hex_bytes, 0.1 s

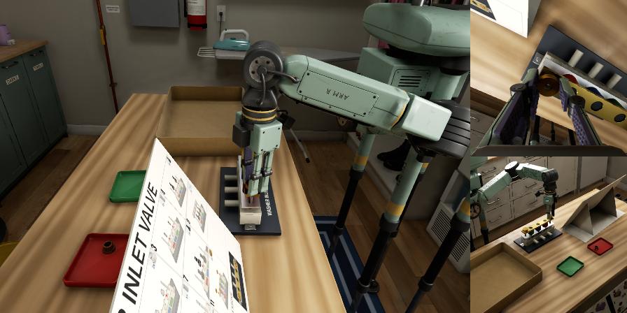R 53 378 522, 0 100 0, -51 0 86, 27. Base. Camera 1383, 2 52 85, 100 -4 0

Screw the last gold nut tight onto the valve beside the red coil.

8008048007F57FF94DD06800800800
